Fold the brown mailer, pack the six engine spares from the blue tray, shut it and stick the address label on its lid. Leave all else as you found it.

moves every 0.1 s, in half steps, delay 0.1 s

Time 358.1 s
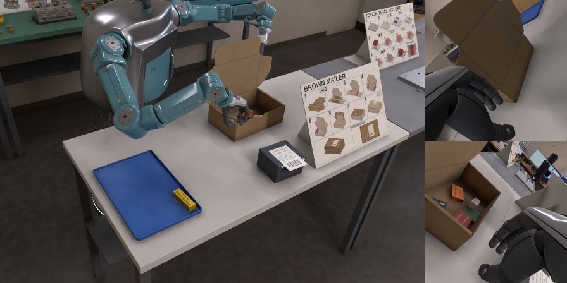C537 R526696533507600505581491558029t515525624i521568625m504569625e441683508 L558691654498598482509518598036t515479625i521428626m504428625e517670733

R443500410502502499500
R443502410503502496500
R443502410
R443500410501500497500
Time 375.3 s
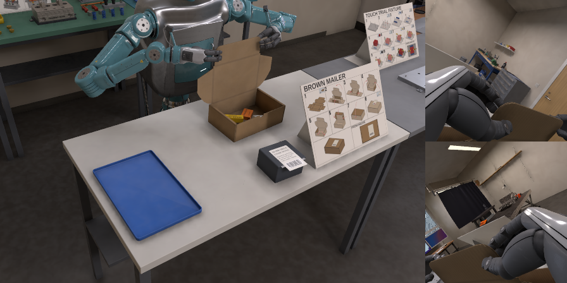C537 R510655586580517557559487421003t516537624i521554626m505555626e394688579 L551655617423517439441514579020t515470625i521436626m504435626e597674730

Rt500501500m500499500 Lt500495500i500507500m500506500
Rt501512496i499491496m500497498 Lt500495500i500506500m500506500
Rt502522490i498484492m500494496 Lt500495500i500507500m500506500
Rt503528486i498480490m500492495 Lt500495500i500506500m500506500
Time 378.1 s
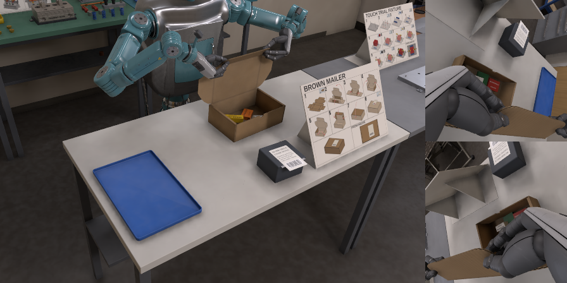C537 R517660576570509571534582455000t515538624i522549625m503551625e416677566 L559660607412509453466418546000t515462624i520450625m505448624e602671704

R505520493531500523500 L507520492531498523500
R504518494531500523500 L505520493531500523500
R504520494531500523500 L505522496531500523500
R502520495529500524500 L505522496531500523500
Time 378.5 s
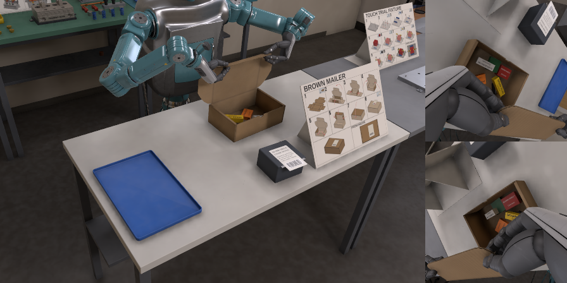C537 R518664574569504573517596478000t515538624i522549625m505551625e423676564 L560664605411505455484404522000t515462624i520450625m505449624e601671697

R503520496529500524500 L503522496533500522500
R501520497531500523500 L502522499533500522500
R501520497531500523500 L502522499531498523500
R500520500531500523500 L500522500531498523500
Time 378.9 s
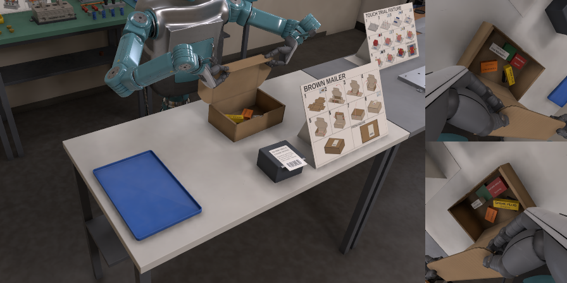C537 R519668574568499573500600501000t515538624i522550625m505551625e427676564 L560667605411500455501400499000t515462624i520450625m505449624e600672692

R498518501529500524500 L499522503531500523500
R498518501529500524500 L499520503531500523500
R498518501531500523500 L499520503531500523500t506470486
R497518504531500523500 L497520504531500523500
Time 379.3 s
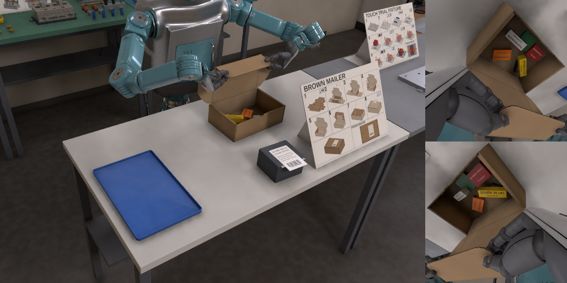C537 R519671574569495573482596524000t515538624i522550625m505551625e431677564 L560671605411494454518404477000t515462624i520450625m505449624e599673689

R495518504531500523500 L496520506533500522500
R495518507531500523500t505527488i497484492m500492496 L495520507533500522500t505472487
R497510504519500516500t502514495i498492497m500496498 Lt502486495i500508497m500504498
R500500500498500501500t499500500i499500500m501500500 L500504500500500500500t500501500i500499500m500499500
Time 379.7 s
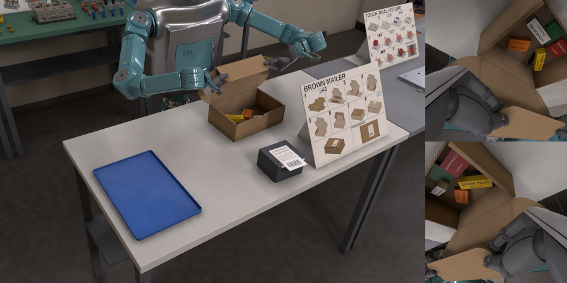C537 R518674575570490571469585542000t515538624i522550625m505551625e433679565 L559674606412491453531415458000t515462624i520450625m505449624e598675687

R503494496487500491500t500499500i500501500m500501500 L504496498487500491500
R503492496485500487500t500499500i501501500m500502500 L503492496483500488500t500501500i499498500m500498500
R503492496482500486500t500499500i501502500m500502500 L503492496483500488500t500500499i500498500m500497500
R503492496482500486500t500501500i500501500m500501500 L503492496483500488500t500499499m500499500
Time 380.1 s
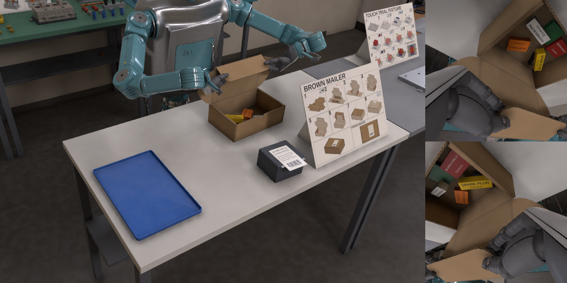C537 R518674575570492571471588538002t515535625i522552625m505553625e432678565 L560674606412492454528412462002t515465625i520449625m505448624e598675687

R497490488482500486500t501496499i500507500m500506500 L512492501482500486500t501504499i500492500m500494500
R484490476480500485500t501490499i500515501m500512500 L528490509481498484500t501510500i500485501m500488501
R476490469479500484500t501487499i499514500m500513500 L537490513479498484500t501511499i500486500m499488501
R474488468479500484500t500489499m499508500 L538488515476500483500t501509499i501492500m499492501
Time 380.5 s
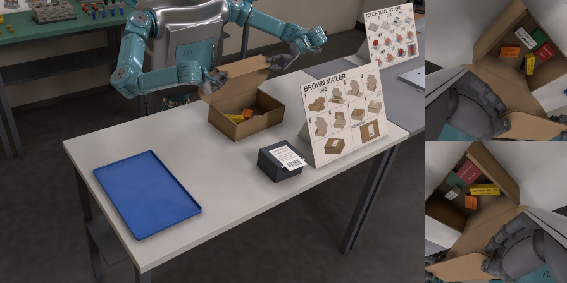C537 R517672572569495572481595525014t515530624i522559626m505559625e430677564 L563672606411495454519405474015t515471624i520441626m505441624e599673690

R480492476483500488500 L528492511483500488500
Rt500502501 L512496506493500495500t500499501
R499500498t500505501m500501500 Lt499496501
hold
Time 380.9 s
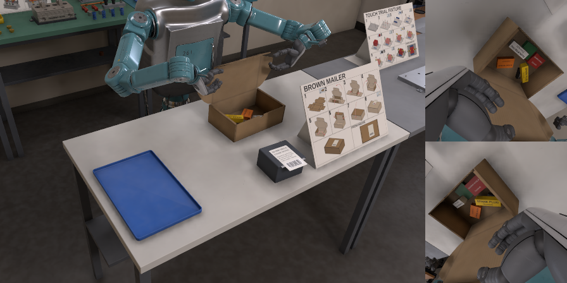C537 R513670567568497573489598514031t515521624i521568625m504567625e426676564 L568670609411497455510402486030t516478624i521433626m504433625e601672694

Rt500501500i500502500m500502500 L500500500t500498500i500498500m500498500
R497496499493494499500m500502500 L504496503497508493500t500501500m500497501
R492490497481484498500 L505492506494518483500t500501500i500498500m500498500
R489486496474476497500 L506488508491524476500m500499500
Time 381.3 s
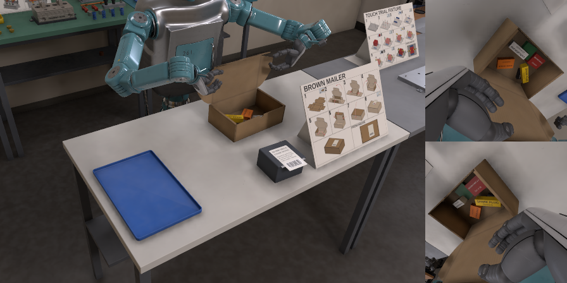C537 R512670567566500575489599510031t515524624i521569625m504569625e427674563 L569670609409500458506401487030t515476624i521431626m504431625e601670692

R489486496471474499500e511458490 L504486509490524474500
R490486498471474499500e501444488 L507484510491526471500
R488484497471476499500e497442490 L507484510491526471500
R488484497471476499500e497446495 L504486509490526474500e503460488
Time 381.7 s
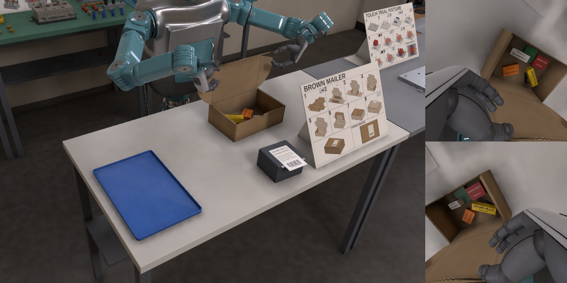C537 R510668567552514584491599489031t515524624i521570625m504570625e429667562 L570668612405514473487401494031t515476624i521430626m504430625e601666688

R488486499471474499500e498446496 L504486509490526474500e504450498
R488486499472474498500e499452498 L505484511491524471500e504446503
R488484499472476498500e499456498 L503484512491524471500e502448504
R488486499470476497500e500460500 L503486510490526474500e501456502
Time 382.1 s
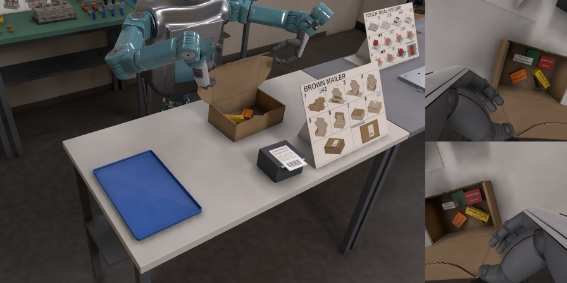C537 R506665567534534587497594465031t515524624i521570625m504570625e429653561 L571665615407535491465407508031t515476624i521430626m504430625e601654687

R489486501470474497500e498458501 L503486510490526474500e498458501
R490488503471474499500e499460503 L503486510489526472500e498460501
R491488504471474499500e497460504 L500488509489526472500e497460508
R493490503471474499500e495466504 L500492509490526474500e496464502
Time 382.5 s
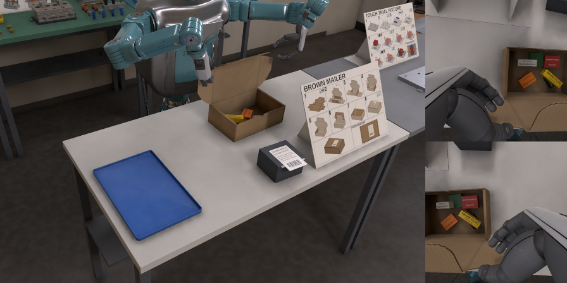C537 R503663567519553583507583445031t515524624i521570625m504570625e428644561 L572663618415553506450417523031t515476624i521430626m504430625e601645688

R494492505472474498500e495476504 L497492508492526473500
R495494507472476498500 L495494507491524471500e496476502
R495494507472476498500e494476505 L493494508489524472500e498472510
R495496509471474499500e492472506 L493496508490526474500e497476508
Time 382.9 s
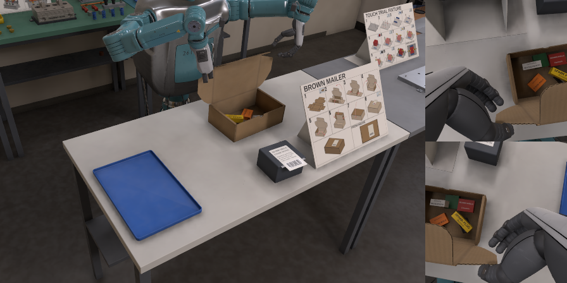C537 R501662567506567574519572433031t515524624i521570625m504570625e428641562 L572662619428568515441429537031t515476624i521430626m504430625e600641688

R496498511471474499500 L492498506490526474500
R497500512472476498500 L491500504490524474500
R499502512472476498500 L489502505490524474500
R500502513472474498500 L487502504490526474500
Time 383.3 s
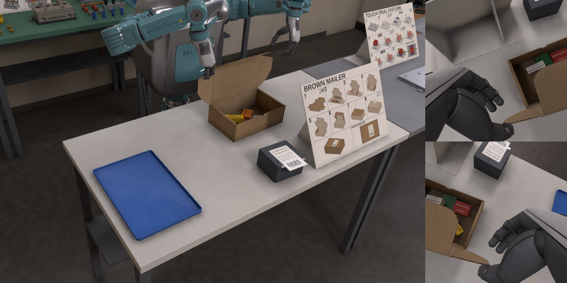C537 R500662569494583555535554423031t515524624i521570625m504570625e426636563 L570662621449583521437447556031t515476624i521430626m504430625e600637689

R501504515472474498500 L487504504492526473500
R499506516472476498500 L487506504492524475500
R498506514474478497500 L487506504491522476500
R500508513477480498500 L487508504491520477500
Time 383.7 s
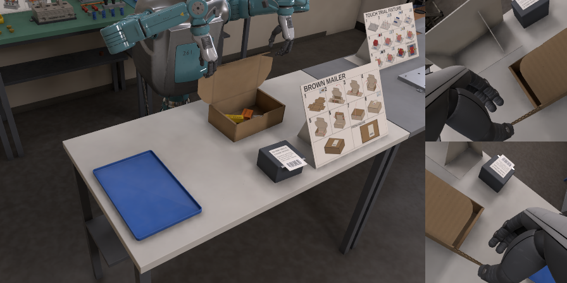C537 R500663572486593534550536422031t515524624i521570625m504570625e426635563 L568664622471593523440463571031t515476624i521430626m504430625e599635690

R499510512479482499500t500501500i500499500 L489508505493520481500t500499500i500501500
R499512512481482498500t500502500 L489510505493518481500t500498500i500502500
R497512512481482498500t500509499i500494499m500498500 L489512505491518482500t501492499i500506499m500502500
R494522512481482498500t500502500i500498500 L489522505492518484500t500498500i500502500
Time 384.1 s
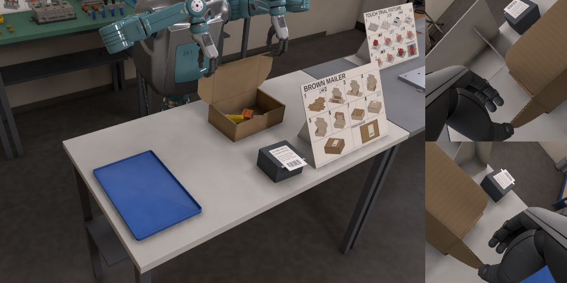C537 R499666574484597517562523425029t516525624i521569625m504570625e424635563 L567666623489597520446477581029t515475624i521432626m504430625e600635690

R494536512482484500500t500506499i500496499m500498500 L491538509494516483500t500495499i500504499
R494548510487488500500t500498500i500501500e486514498 L494548510496512487500t499502500i500499500m500501500
R492552506m500499500 L496552511m500501500
R492540502 L500538509
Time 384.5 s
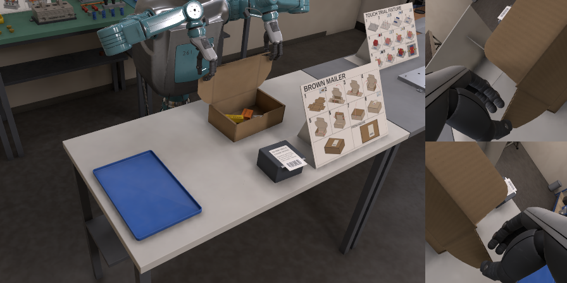C537 R498673575484599505569515429022t516530624i521565625m504568625e423637563 L565673625501599517452486587022t515471624i521435625m504432625e601638692

L501518502
L500504500
Rt500499500i500501500
Rt500504500i500497500m500496500 Lt500496500i500504500m500505500
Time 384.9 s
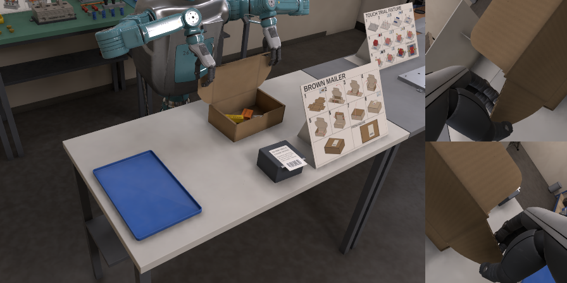C537 R497678575484599504569514429025t515527624i521567625m504567625e421640563 L565678626501599516453486587025t515473624i521434625m504433625e601641693

Rt500504500
Rm500496500 Li500504500m500505500
Rt500503500i500496500m500496500 Lt500497500i500504500m500505500
Rt500503500m500496500 Lt500497500i500504500m500505500
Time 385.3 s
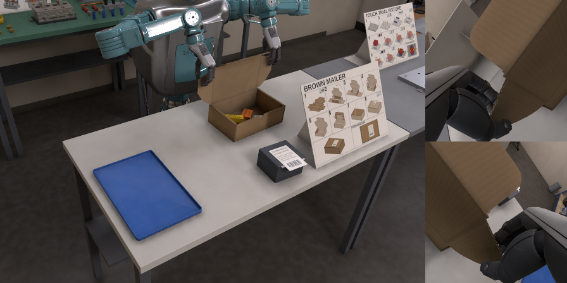C537 R497678575484599504569514429018t515530624i521564625m504563625e421640563 L565678626501599517453486587017t515470624i521437625m504438625e601641693

Ri500496500m500495500 Lt500497500i500504500m500505500
Rt500503500i500496500m500495500 Lt500497500i500505500m500505500
Rt500503500i500496500m500495500 Lt500497500i500505500m500505500
Rt499503500i500496500m500495500 Lt500497500i500505500m500505500
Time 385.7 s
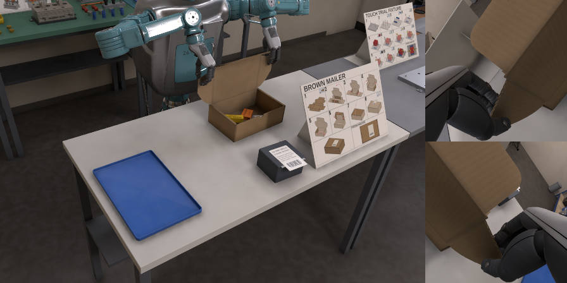C537 R497678575484599504569514429009t516534624i521559625m504557625e421640563 L565678626501599517453486587007t515466624i521443625m504445625e601641693

Rt499503500i500496500m500495500 Lt500496500i500505500m500504500
Rt500503500i500496500m500496500 Li500505500
Rt500504500i500495500 Lt500499500i500502500m500501500
Rt501500500i500498500m500499500 Lt501488496i499508496m500504498
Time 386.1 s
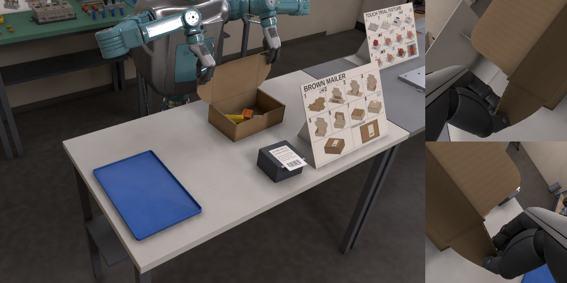C537 R497678575484599504569514429002t515537624i521555625m504552626e421640563 L565678626501599516453486587001t515464624i521447626m504449626e601641693

Rt501511496i499493497m500496498 Lt502477490i498515492m500507495
Rt502522490i499487493m501493495 Lt503471486i498517490m501508494
Rt503528486i498483491m501491494 Lm501507496
Rt503526487m501491495 Lt503472487i499520490m501509496
